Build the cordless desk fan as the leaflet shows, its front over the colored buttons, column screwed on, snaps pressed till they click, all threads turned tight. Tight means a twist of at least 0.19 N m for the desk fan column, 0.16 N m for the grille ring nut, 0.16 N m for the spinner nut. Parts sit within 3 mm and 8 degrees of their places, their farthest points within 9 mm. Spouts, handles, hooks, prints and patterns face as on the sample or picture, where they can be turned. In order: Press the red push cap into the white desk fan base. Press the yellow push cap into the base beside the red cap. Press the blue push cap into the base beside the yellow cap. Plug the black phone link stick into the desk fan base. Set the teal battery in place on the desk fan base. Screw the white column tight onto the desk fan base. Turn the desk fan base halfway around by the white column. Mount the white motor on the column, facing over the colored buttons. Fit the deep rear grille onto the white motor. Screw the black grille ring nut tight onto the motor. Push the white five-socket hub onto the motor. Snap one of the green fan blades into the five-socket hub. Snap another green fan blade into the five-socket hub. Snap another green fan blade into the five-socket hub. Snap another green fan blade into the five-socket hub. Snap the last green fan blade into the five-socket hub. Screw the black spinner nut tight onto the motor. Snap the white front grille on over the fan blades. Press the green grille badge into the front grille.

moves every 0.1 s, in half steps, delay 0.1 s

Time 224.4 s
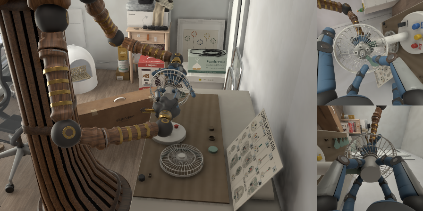C531 R510700620510500599570429493050t500467678i535501678m500536677r466501677e410676508 L517707665490522403461589524023t500522679i633500668m500479678r365500666e427670765

L457550583565522436500t500501500i512500491r490500492e473426582
L454554567568526446500i509500493e485422573
L455558552569524458500r495500496e501422564
L456562537570516474500m500499500
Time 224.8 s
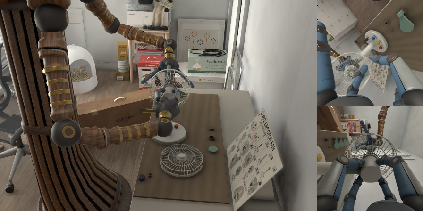C531 R510700620510500599570429493050t500467678i535501678m500536677r466501677e410676508 L508721681494569428504573569025t500523678i645500658m500478679r355500658e422654781

L458564527571508488500
L463566517573502494500
L472568510574498496500
L482570501567498496500i501500499e605516452
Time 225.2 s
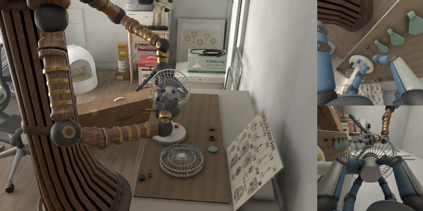C531 R510700620510500599570429493050t500467678i535501678m500536677r466501677e410676508 L500737688498596472510528596026t500523679i645500658m500477679r354500658e437644784

L488568495559498496500
L492552494537498498500
Ri454499470m501455471r545500470 L495532497514500498500
L496516499
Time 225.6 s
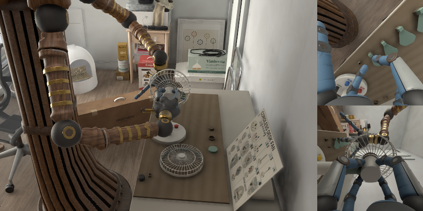C531 R510700620510500599570429493050t500467678i535501678m500536677r466501677e410676508 L499749688500600500510500599026t500523679i645500659m500477679r354500658e449649776

hold
hold
hold
L498510501t500499499i501500499m500502499
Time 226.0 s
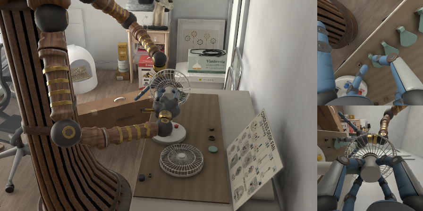C531 R510700620510500599570429493050t500467678i535501678m500536677r466501677e410676508 L499749688500600500510500599026t500523679i645500659m500477679r354500658e449650775

L497524503502500501500t500494497i499500501m500509496r503500503
L497536503t500499500i501500499m500503499r501500500
L498542501t500494497i499500501m500510495r503500502
L498532501t500489494i495500504m500515491r506500505
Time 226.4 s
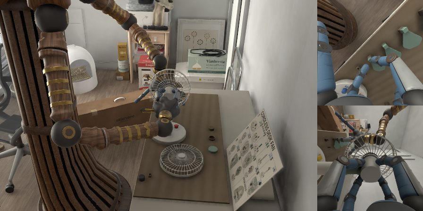C531 R510700620510500599570429493050t500467678i535501678m500536677r466501677e410676508 L499757689499600501510499599017t500519677i644500660m500483676r357500659e449652773

L498518501t500502502i502500498m500496503r497500498
L498506501t500503502i502500498m500497502r499500499
Li499500500r503500502
Lt500503502i502500498m500493504r499500499
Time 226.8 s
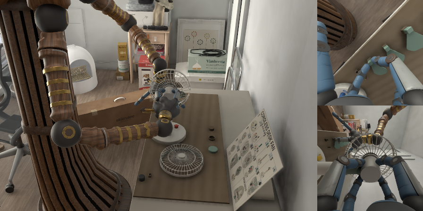C531 R510700620510500599570429493050t500467678i535501678m500536677r466501677e410677508 L499759689499600501510499599014t500518677i643500660m500485676r359500662e449653772

Lt500503502m500494503
Li504500497r494500495
Lt500498501m500501501r495500495
Lt500495500m500504500
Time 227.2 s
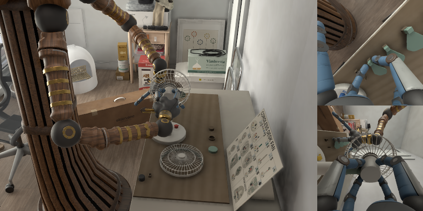C531 R510700620510500599570429493050t500467678i535501678m500536677r466501677e410676508 L499759689500600501510499599022t500521679i646500657m500479679r358500661e449653772

Lt500495500m500505500
Lt500494500m500505500
Lt500495500m500505500
Lt500499499m500501499
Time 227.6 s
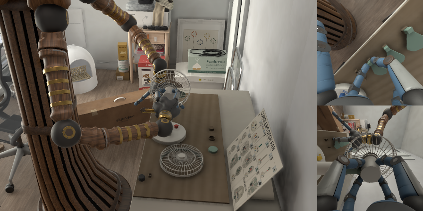C531 R510700620510500599570429493050t500467678i535501678m500536677r466501677e410676508 L499759689500600501510499599011t500514680i646500658m500484679r359500662e449653773

Lt500491494i498500502m500514492r497500497
Lt500483489i494500505m500525483r501500500
Lt500480487i491500508m500529480r504500503
L498492499t500478485i492500507m500531477r505500504
